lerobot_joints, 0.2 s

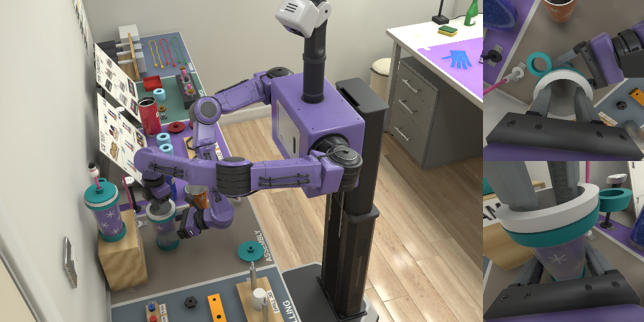R joints 93 -11 40 87 5 109 109, 554 -26 871, 87 -35 -34, -37 -93 1, 76. L joints 101 2 66 65 84 89 -123, 555 -27 953, 0 1 -100, -44 90 1, 44. Torso joints 786. Base. Camera 547 1139 2019, -18 -77 -62, -96 27 -6
{"right_j1.pos": 93.3, "right_j2.pos": -10.7, "right_j3.pos": 40.5, "right_j4.pos": 87.1, "right_j5.pos": 4.5, "right_j6.pos": 108.5, "right_j7.pos": 108.7, "right_grip.pos": 81, "left_j1.pos": 100.7, "left_j2.pos": 2.0, "left_j3.pos": 65.9, "left_j4.pos": 64.5, "left_j5.pos": 84.3, "left_j6.pos": 88.9, "left_j7.pos": -122.8, "left_grip.pos": 47, "t1.pos": 786.3, "forward.pos": 0.0, "left.pos": 0.0, "turn_left.pos": 0.0}

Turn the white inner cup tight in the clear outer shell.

{"right_j1.pos": 93.1, "right_j2.pos": -10.8, "right_j3.pos": 40.5, "right_j4.pos": 86.7, "right_j5.pos": 4.8, "right_j6.pos": 108.7, "right_j7.pos": 108.5, "right_grip.pos": 99, "left_j1.pos": 100.6, "left_j2.pos": 1.6, "left_j3.pos": 65.8, "left_j4.pos": 63.9, "left_j5.pos": 84.4, "left_j6.pos": 89.1, "left_j7.pos": -122.8, "left_grip.pos": 41, "t1.pos": 786.2, "forward.pos": 0.0, "left.pos": 0.0, "turn_left.pos": 0.0}
